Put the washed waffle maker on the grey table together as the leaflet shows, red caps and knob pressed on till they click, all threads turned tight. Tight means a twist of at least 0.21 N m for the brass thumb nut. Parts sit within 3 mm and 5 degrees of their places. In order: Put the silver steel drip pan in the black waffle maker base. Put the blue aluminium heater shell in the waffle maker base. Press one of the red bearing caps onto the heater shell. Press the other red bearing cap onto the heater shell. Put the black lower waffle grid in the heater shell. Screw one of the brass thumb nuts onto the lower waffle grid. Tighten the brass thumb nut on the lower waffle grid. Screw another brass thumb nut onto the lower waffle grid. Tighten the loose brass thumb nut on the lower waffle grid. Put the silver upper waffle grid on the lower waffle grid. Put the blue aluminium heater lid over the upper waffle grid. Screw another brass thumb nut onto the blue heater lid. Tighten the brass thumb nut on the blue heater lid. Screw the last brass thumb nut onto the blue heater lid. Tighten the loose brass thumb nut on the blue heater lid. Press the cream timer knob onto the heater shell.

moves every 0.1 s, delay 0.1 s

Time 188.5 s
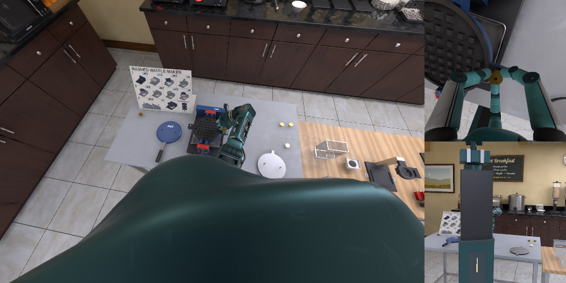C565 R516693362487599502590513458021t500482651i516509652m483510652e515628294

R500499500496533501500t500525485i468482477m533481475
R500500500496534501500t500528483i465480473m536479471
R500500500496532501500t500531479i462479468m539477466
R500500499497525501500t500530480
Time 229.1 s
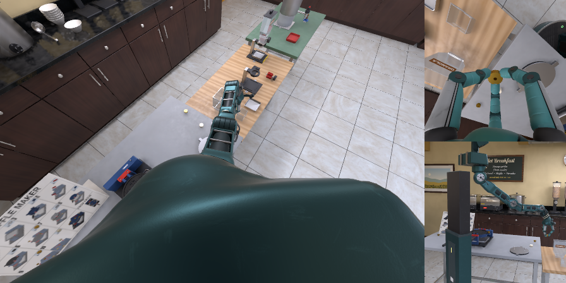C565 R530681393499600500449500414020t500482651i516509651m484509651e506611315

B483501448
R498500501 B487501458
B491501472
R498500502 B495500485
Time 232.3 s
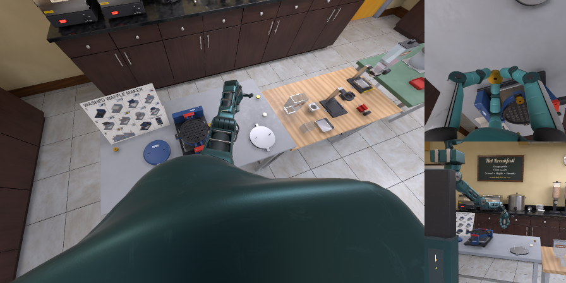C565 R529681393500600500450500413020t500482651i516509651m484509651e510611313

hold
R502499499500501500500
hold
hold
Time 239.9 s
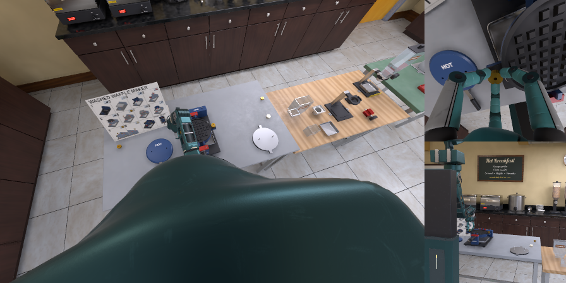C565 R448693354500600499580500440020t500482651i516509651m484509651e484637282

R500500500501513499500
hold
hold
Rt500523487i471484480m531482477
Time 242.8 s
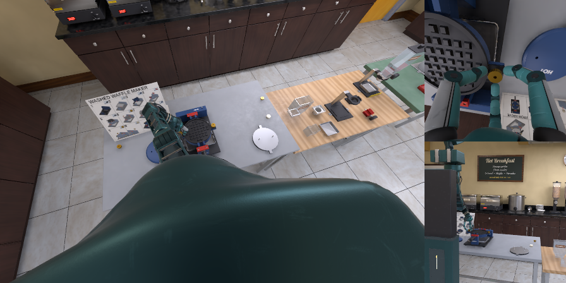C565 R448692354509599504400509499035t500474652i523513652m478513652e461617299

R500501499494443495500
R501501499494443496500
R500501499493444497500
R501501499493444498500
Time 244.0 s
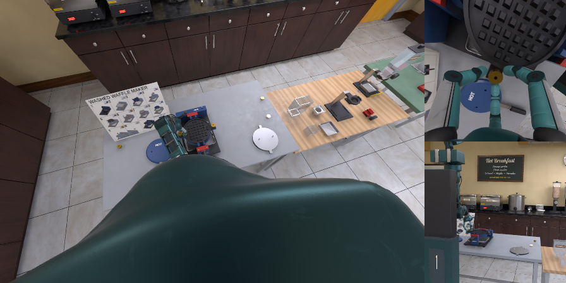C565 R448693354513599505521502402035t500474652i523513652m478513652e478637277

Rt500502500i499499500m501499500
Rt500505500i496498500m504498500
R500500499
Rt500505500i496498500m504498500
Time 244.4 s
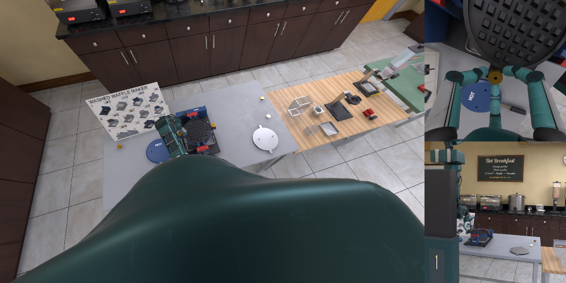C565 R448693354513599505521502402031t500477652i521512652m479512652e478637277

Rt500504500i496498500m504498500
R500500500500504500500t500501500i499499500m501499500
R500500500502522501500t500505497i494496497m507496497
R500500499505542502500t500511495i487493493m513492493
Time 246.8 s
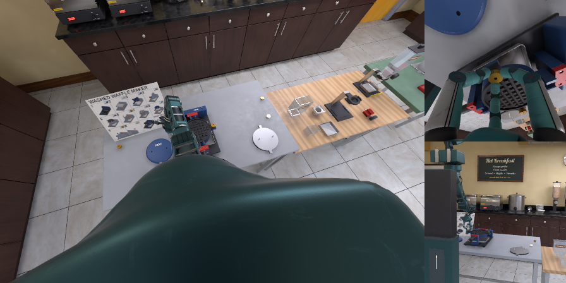C565 R448693354515599506572484567022t500481651i517510651m483510652e474620303

R501501500507557504500i485490491m516489489
R501501500508556504500i484490491m516489490
R501501500509556503500i484490491m516489491
R501501500509556502500i484490491m515489491
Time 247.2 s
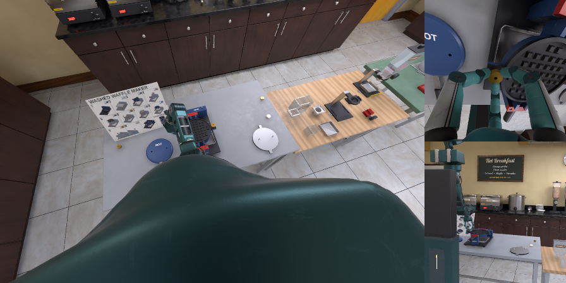C565 R448693354513599504599487490021t500481651i517510652m484509651e480632290

R501501500508555502500i484490491m515489491
R500501500508553502500i484490491m515489491
R500500500506536501500i484490491m515490492
R500500500503515500500i484490491m515490492
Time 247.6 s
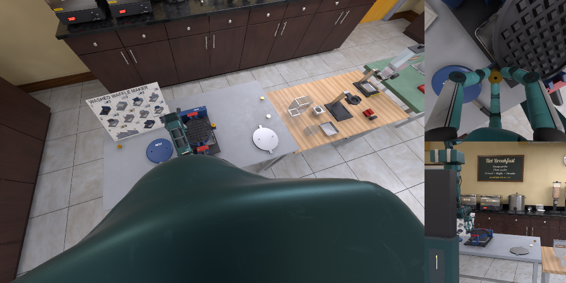C565 R448693354513599505564495423021t500481651i517510652m484509651e481637280

Ri484490490m514490492
Ri484489490m514490492
Rt500511495i486491492m512491493
R500500500500500500500t500505498i494496497m505496498
Rt500499500i501500500m500500501
Rt500499500m499500500
R501500500500499499500t500498500i501501500m499501500
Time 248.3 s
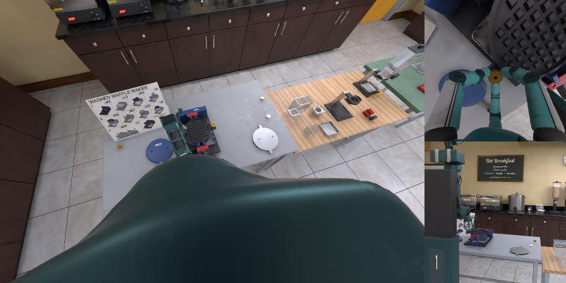C565 R448693354513599505559496419023t500480652i518510652m483510651e480638278

R501500500498482499500t500498500i502501500m499501500
R500498500495461498500t500497500i503502500m498501500
R500498500493449497500i502501500
R500499501492445497500i502501500
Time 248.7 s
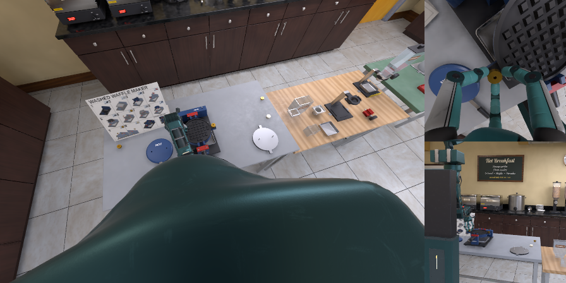C565 R448692354514599505578492438028t500477652i520512652m482511651e481637280

R500500501492443498500t500499500m498501500
R500499501491443498500t500499500m498501501
R500499500492444496500t500498500i501501500m498501501
R499499500493444495500m498501501
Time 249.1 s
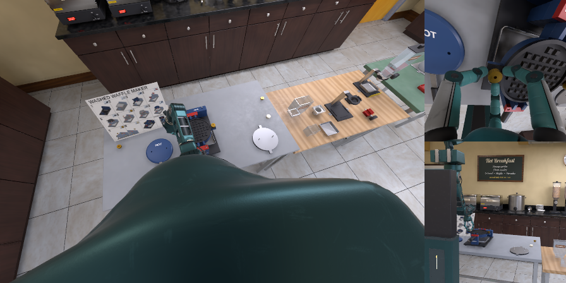C565 R448692354514599505598485516032t500475652i522512652m480512651e480630292

R499500500494443494500
R500500500495443494500
R500500499495443495500
R500499499495443496500
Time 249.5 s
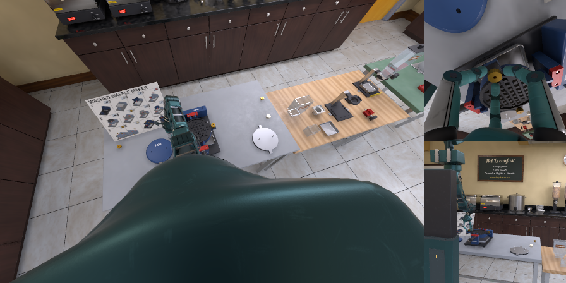C565 R448692354516598510553483583035t500474652i522513652m478513652e473619303

R500499499495443496500
R500499499495443497500
R500499500493444497500
R500500500492444497500
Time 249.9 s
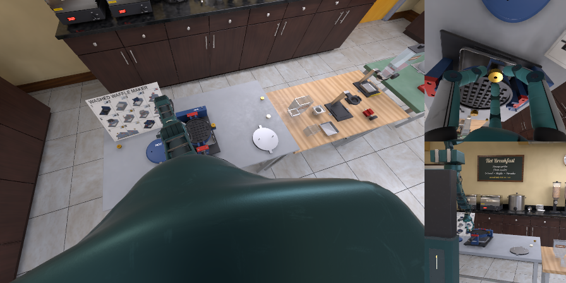C565 R448692354510598515473488595035t500474652i523513652m478513652e466612307

R499500501491443496500
R499500500491444494500
R499499501491444493500
R499501500491444492500
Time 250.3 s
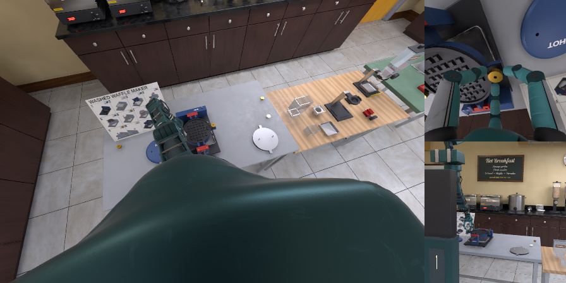C565 R448692354506599509411502545035t500474652i523513652m478513652e461611305

R499501500493443493500
R499500499494443494500
R500500498494444495500
R501500499494443496500
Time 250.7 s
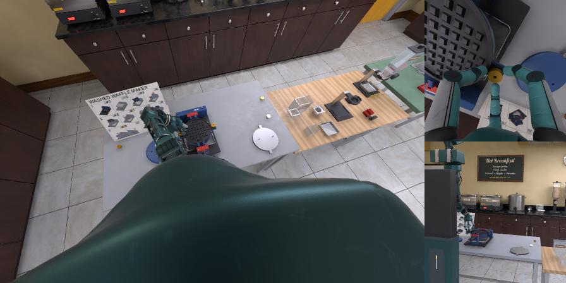C565 R448692354511599504407512464035t500474652i523513652m478513652e463623293

R501501499493443497500
R501501500493443497500
R500502500493444497500
R500503500493445498500
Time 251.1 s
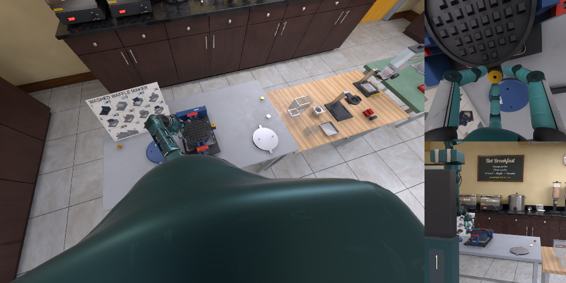C565 R448692354514599504465509407035t500474652i523513652m478513652e472634281

R500502500495460499500
R501500501498481500500
hold
hold
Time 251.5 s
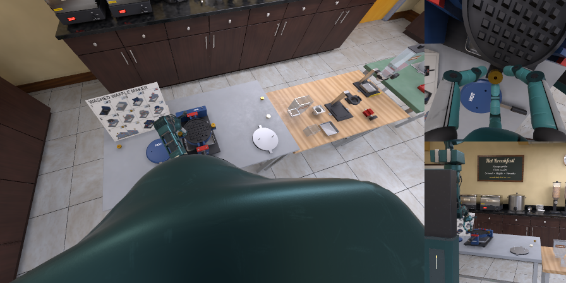C565 R448693354514599505521502402035t500474652i523513652m478513652e477637278

hold
hold
R500500499
hold
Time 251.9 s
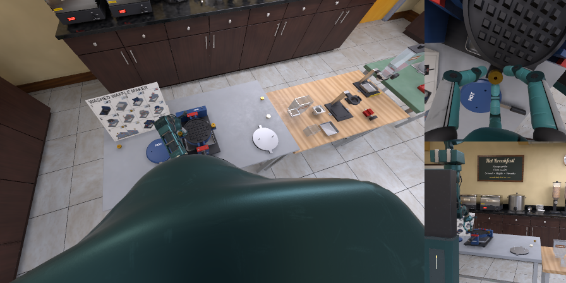C565 R448693354514599505521502402035t500474652i523513652m478513652e478637278

R500501499
hold
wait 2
Rt500502500i497499500m503499500
Rt500504500i496498500m504498500
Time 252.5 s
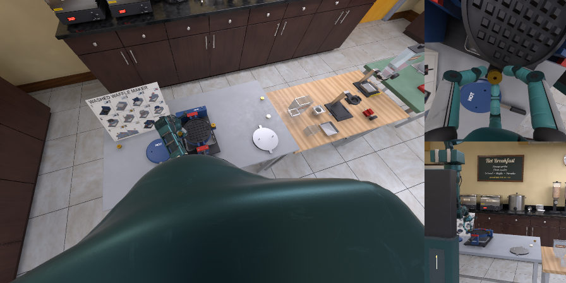C565 R448693354514599505521502402035t500474652i523513652m478513652e478637277

hold
Rt500504500i496498500m504498500
Rt500504500i496498500m504498500
R500499500501504500500t500504500
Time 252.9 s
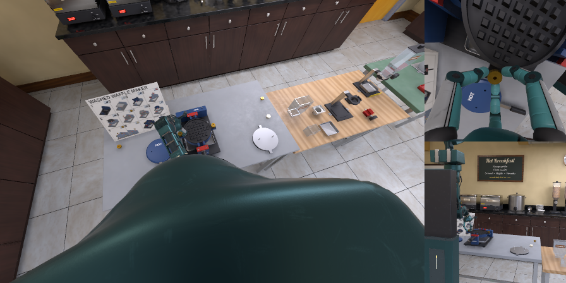C565 R448693354514599505521502402027t500478652i519511652m481511652e478637277

R500500500503522501500t500502499i496498498m504498498
R500500499505541502500t500508496i489494494m512493494
R500500500507552502500t500513493i483490490m518490489
R500500500508556502500t500515493i483490490m518490489
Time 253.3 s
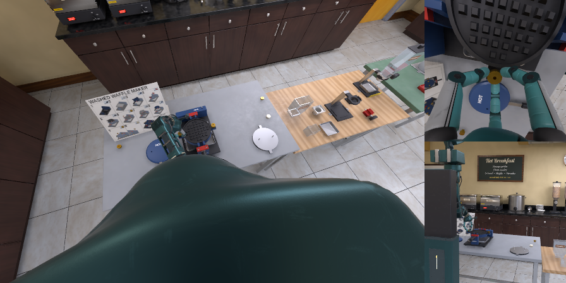C565 R448693354513599504491506401023t500479652i517510652m483510652e475636279

R500500500508557502500i484491491
R500499500508557503500m517490490
R500499500507557504500i485491492
R501499500507557505500
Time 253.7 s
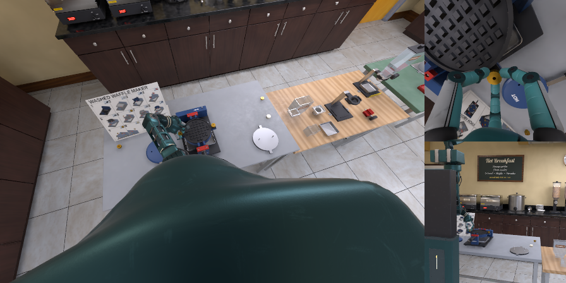C565 R448693354513599505421513441021t500479652i515509651m484509652e466628288

R501499500507557506500
R501499500507556507500
R501500499508556507500t500512495i488493494m514491492
R501500499509556506500t500510495i490494495m513492493
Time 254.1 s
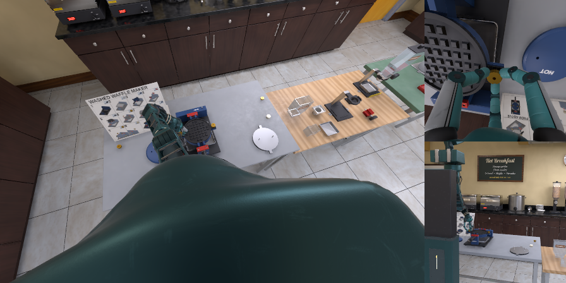C565 R448693354508599506402507520021t500480652i515509651m484509652e460613302

R501500499509556505500t500509496i491494496m512492494
R501500499509556504500t500510495i489493495m514491492
R500500499509557503500t500511495i487492493m516489490
R500500499507557503500t500513494i485491492m518488489
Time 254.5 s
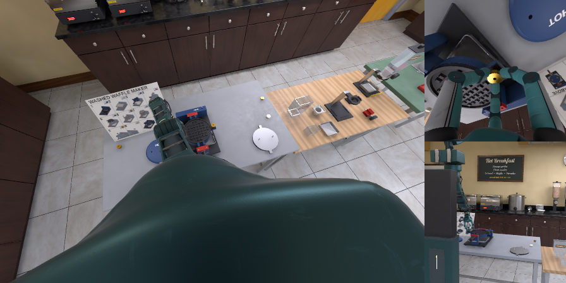C565 R448693354509599513448493585022t500480651i516509651m483510652e463609308

R500500500505557503500m518488489
R500501500505557504500t500512495m518488489
R500500500505557504500i484491491m518488489
R500500500505557505500
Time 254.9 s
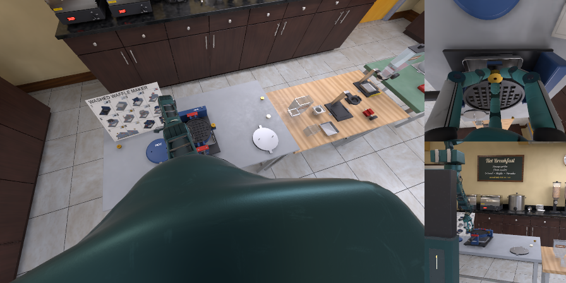C565 R448693354516598511528485595022t500481651i516509651m483510652e469615306

R501500500505557506500
R501500500507557506500
R500500500508557505500
R500500500509557504500
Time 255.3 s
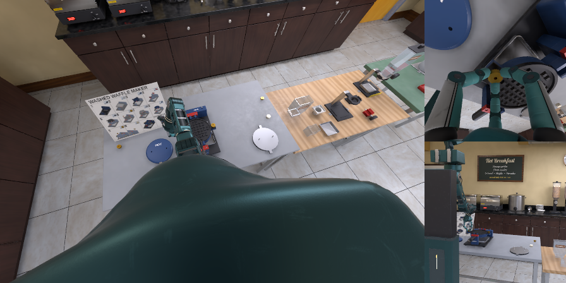C565 R448693354515599504590485542021t500481651i517510652m484509652e478626297

R500500500509557503500
R500500500510557502500
R500500500510556501500i483490490m516490490
R500500500509553501500
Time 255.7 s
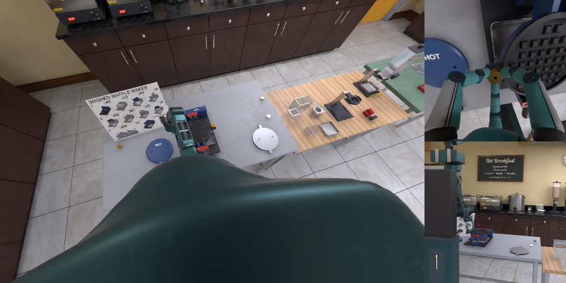C565 R448693354513599503591489460021t500480651i517510652m484509651e481635284

R500500500507536501500
R500500501505515500500
hold
R500499501
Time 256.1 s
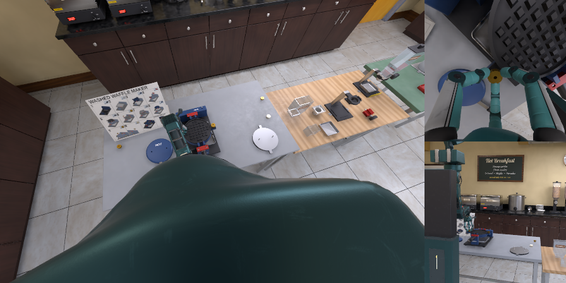C565 R448693354513599504559496419021t500480651i517510652m485509651e480637278

hold
hold
Rt500513494m515491492
R500500502500500500500
hold
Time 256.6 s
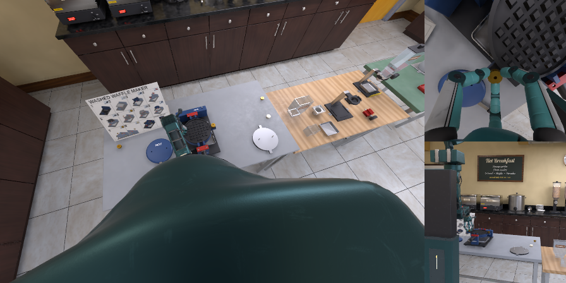C565 R448693354513599505559496419021t500480651i517510652m485509651e480638278

hold
Rt500511495i485491492m513492493
Rt500504498i494496497m506496498
Rt500499500i501500500m500500501
R500499501500497499500t500499500m499500500
R500498501497479498500t500498500i501501500m499501500
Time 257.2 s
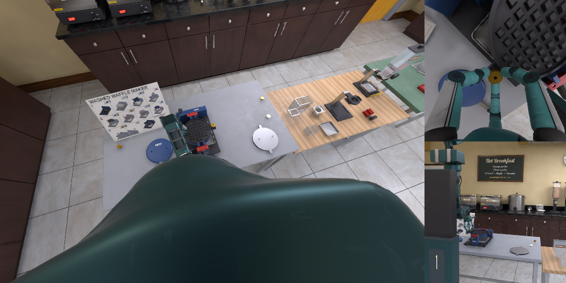C565 R448693354513599505559496419024t500479652i518510652m483510652e480638278

R501498501494458498500t500498500i501501500m499501499
R501498501493447498500t500497500i502501499m498501499
R500499501492444498500t500498500
R500500500492443498500t500499500
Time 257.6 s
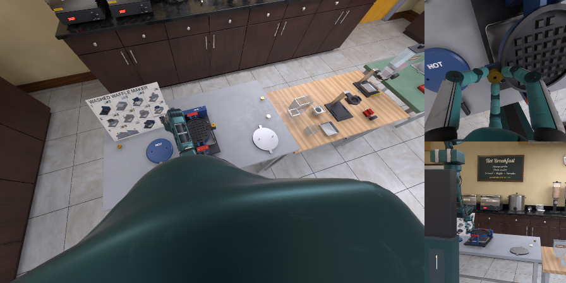C565 R448692354514599505594488467029t500476652i520511652m481511651e481636283

R500500500492443497500
R500500500492443496500i501501500
R499500500492443495500t500499500i502501501m498501501
R499500499493443494500
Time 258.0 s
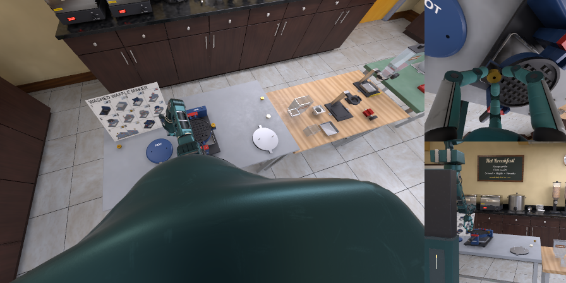C565 R448692355515599507586484549031t500476652i521512652m480511651e478627296

R499499499495444494500t500498501
R499499498496443495500m498501501
R500499498496443496500
R500499499495443497500
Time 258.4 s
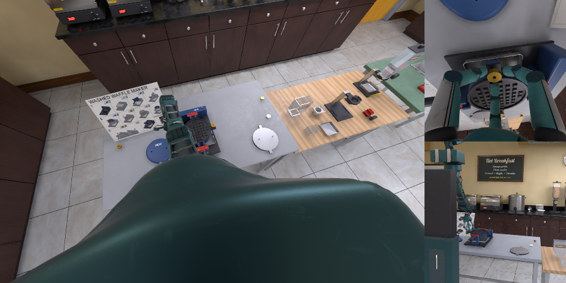C565 R448692354515598513520484597035t500474652i522513652m478513652e470616305

R501499500494444497500
R500500500493443497500
R500500500491443496500
R499500500491444495500
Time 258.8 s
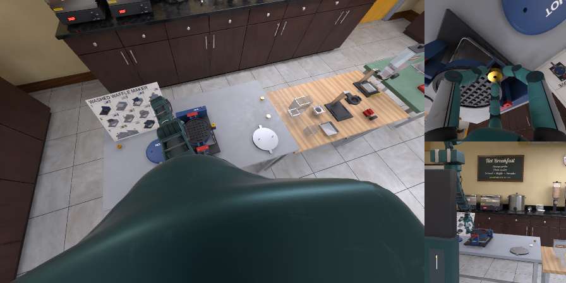C565 R448692354507599513441494580035t500474653i522513652m478513652e464611307

R499499500491444494500
R499501500491444493500
R499500501492444492500
R499500500493443493500
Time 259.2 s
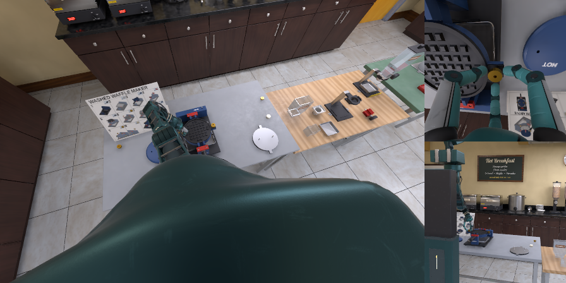C565 R448692355508600505401508512035t500474653i522513652m478513652e460613303

R500501499493443494500
R501501499494444495500
R501500499494444496500
R500500499493443497500
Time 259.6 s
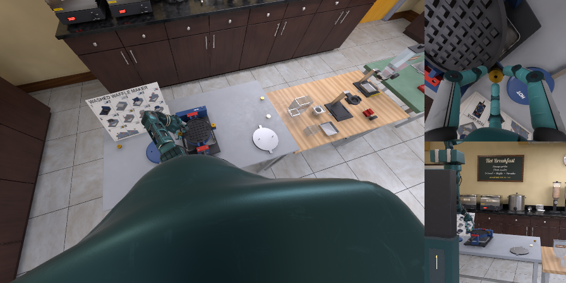C565 R448692355513599504426513434035t500474653i522513652m478513652e465627290

R500501499493443497500
R501502500493444498500
R501503500493447498500
R500502501496464499500
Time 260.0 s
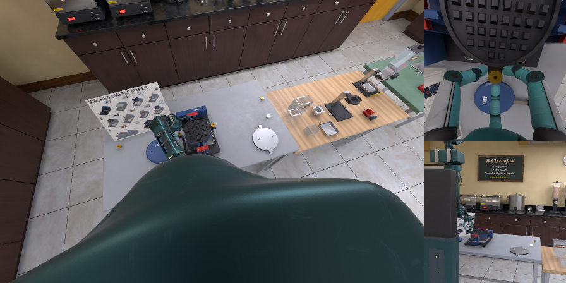C565 R448693354514599504498505400035t500474653i522513652m478513652e474636279

R500501501499485500500
hold
hold
hold
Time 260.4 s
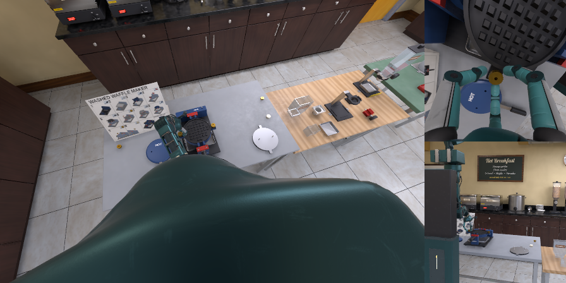C565 R448693355514599505521502402035t500474653i522513652m478513652e477637277

hold
R500500499
R500500498
hold
hold
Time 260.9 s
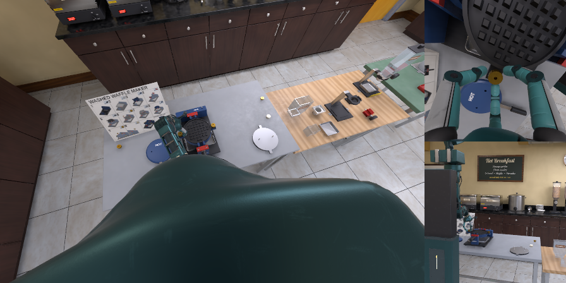C565 R448693354514599505521502402035t500474653i522513652m478513652e477637277

hold
Rt500505500i496498500m503498500
Rm504498500
Rt500505500i496497500
Rt500505500i496497500m504498500
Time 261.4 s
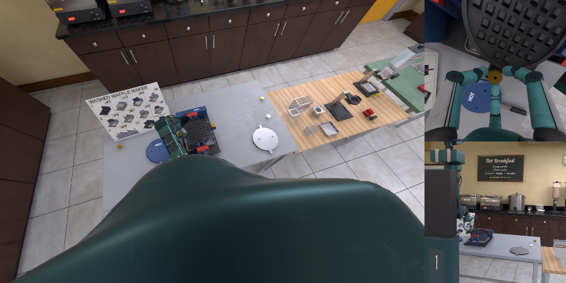C565 R448693354514599505521502402030t500477653i520512653m479512652e478637277

Rt500501500i499499500m501500500
R500500500500504500500t500506497i493496496m507496497
R500500499502522501500t500510495i488493493m512493494
R500500499505541502500t500511495i487493493m512493494
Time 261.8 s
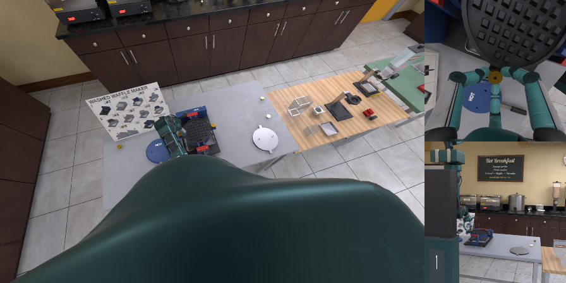C565 R448693354514599505519502402025t500479653i518510653m482510652e477637277

R500500500507552503500t500511495m512493494
R500500500508556502500t500513494i486492493m513492493
R500499500508557502500t500514493i484491491m515491491
R500500500507557502500i483490491m515491491
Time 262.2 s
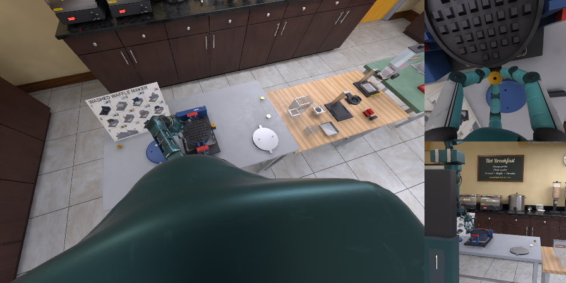C565 R448693354513599504452510413022t500480652i517510651m484509651e470633282

R500499500507557503500i484491491
R500499500507557505500
R500499500507557506500t500512494i487492493m513492492
R501499500508557507500t500510495i490493495m511493494
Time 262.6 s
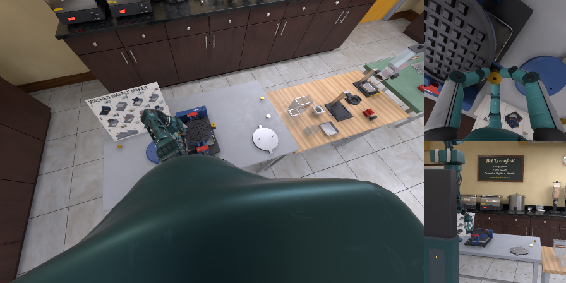C565 R448693354511599505403512478021t500480652i516509651m483510651e461620295

R501500499509557507500t500512495i488492494m513492493
R500500499509556507500t500510496i489493495m512492494
R500500499509556506500t500509496i490494495m511493494
R500500500509556504500t500511495i489493494m513491492
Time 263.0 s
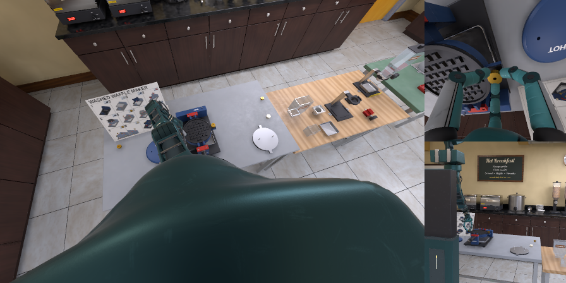C565 R448693354507599510418500558022t500481652i516509651m483510652e461610306

R500500500508557503500t500512494i487492493m515490491
R500500500507557503500t500513494i485491492m517489490
R500500501506557503500i485491492m517489489
R500500501505557503500i484491492m517489489
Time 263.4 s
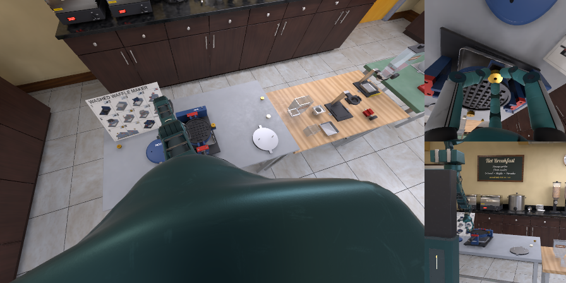C565 R448693354512598514487487598022t500482651i516509651m483510652e466612307

R500500501504557504500m517489490
R501500501504557506500
R501500501506557506500
R501500501507557505500
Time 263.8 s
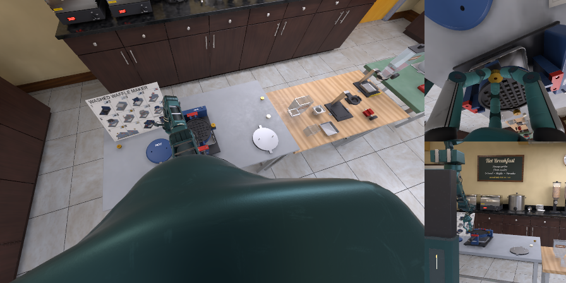C565 R448693354516598507564484575022t500482651i517510652m483510652e474620303

R501500500508557505500
R501500500509557504500
R501501500509557503500
R501501500509556502500i483490490
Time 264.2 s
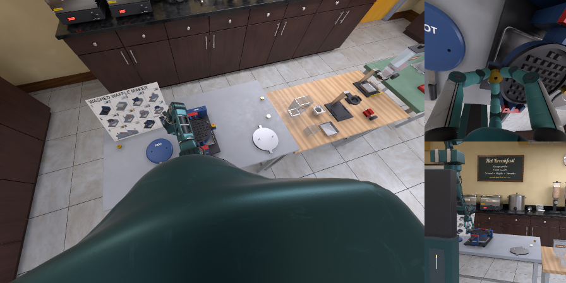C565 R448693354514599504599486501022t500481651i517510652m484509651e480632290

R501500499509555502500
R501500499508553501500
R500500500506537501500
R500500500504516500500m515491492
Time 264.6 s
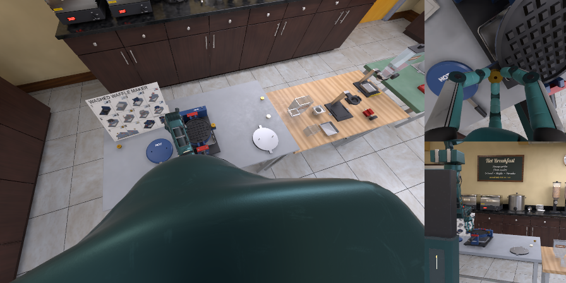C565 R448693354513599503569494428021t500481652i517510652m484509651e481637279

hold
hold
Rt500509496i487492493m510494495
Rt500504498i495497497m504497498
